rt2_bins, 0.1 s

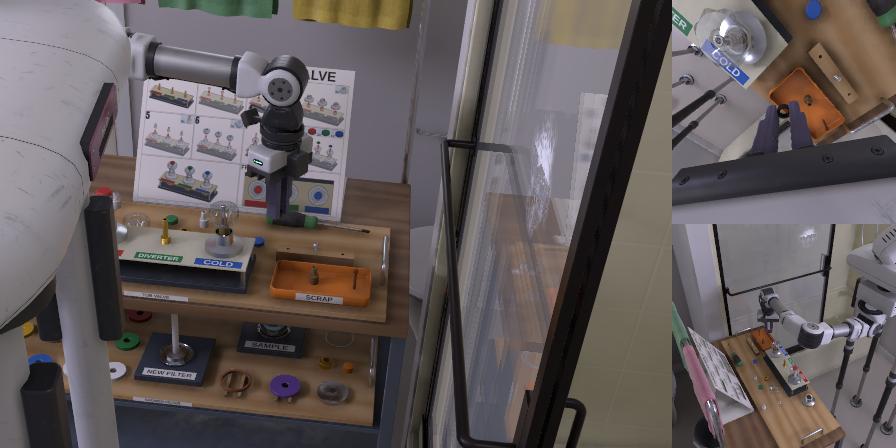R 545 -385 1002, 0 1 -100, 76 -64 -1, 14. Base. Camera -644 -339 1700, 85 -10 -52, -8 -99 7

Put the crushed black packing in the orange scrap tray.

0 125 112 120 128 127 124 228 128 128 128
